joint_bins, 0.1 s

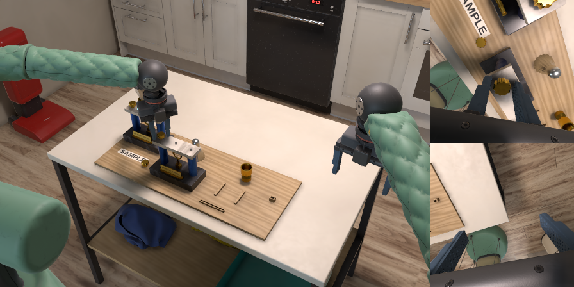R joints 123 58 -101 103 -70 102 -135, 719 -366 273, 0 0 -100, 0 -100 0, 110. L joints 126 51 -117 115 111 -83 112, 683 242 153, 0 0 -100, 82 -57 0, 33. Torso joints 455. Camera -62 -562 1013, 60 48 -64, 60 -80 -3

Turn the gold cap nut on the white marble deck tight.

128 128 128 128 128 128 128 255 132 126 123 128 130 131 170 76 128
